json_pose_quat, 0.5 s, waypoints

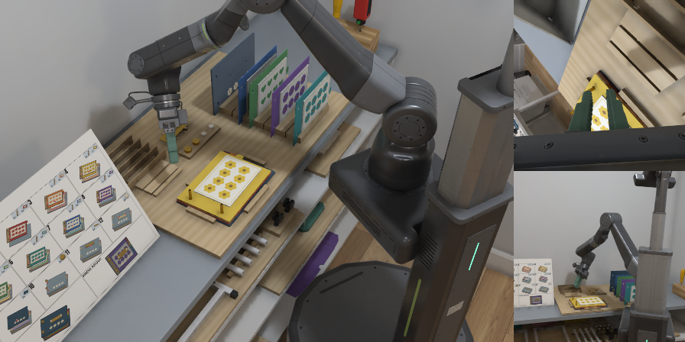R 338 464 900, -60 20 -77, 73 -26 -63, 17. Base. Camera -764 841 1961, 63 -35 -69, -49 -87 -1
{"arm": {"position": [0.338, 0.464, 0.900], "rotation": [0.272, -0.768, -0.544, 0.200], "gripper": 0.017}, "base": [0.000, 0.000, 0.000]}

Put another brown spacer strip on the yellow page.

{"arm": {"position": [0.372, 0.491, 0.895], "rotation": [0.141, -0.658, -0.732, 0.103]}}
